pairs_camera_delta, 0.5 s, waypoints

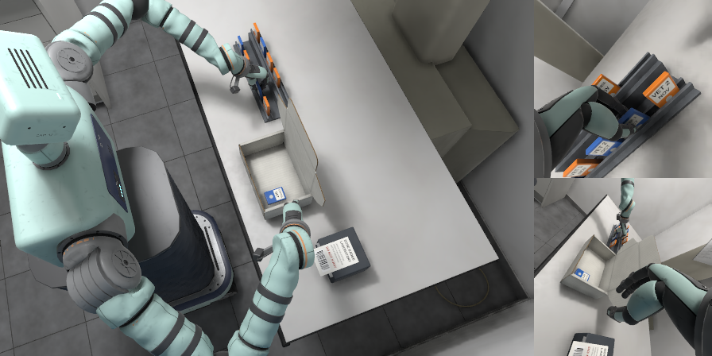R 64 106 997, 15 32 94, 1 -95 32, 26, tips 13 20 104, 18 59 106, 4 59 105. L -27 -302 1376, 0 37 93, -94 33 -13, 7, tips 13 -28 105, 18 -48 105, 3 -47 106. Base. Camera 1217, -1 -37 -93

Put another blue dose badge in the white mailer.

R: position x=+0 y=+0 z=+0 grip=+1 thumb thumb_x=+0 thumb_y=+0 thumb_z=+0 index index_x=+0 index_y=+0 index_z=+0 middle middle_x=+0 middle_y=+0 middle_z=+0 | L: position x=-1 y=-6 z=-13 grip=-7 thumb thumb_x=+2 thumb_y=-17 thumb_z=-6 index index_x=-1 index_y=+10 index_z=-4 middle middle_x=+1 middle_y=+7 middle_z=-3 | base forward=+0 left=+0 turn_left=+0.0
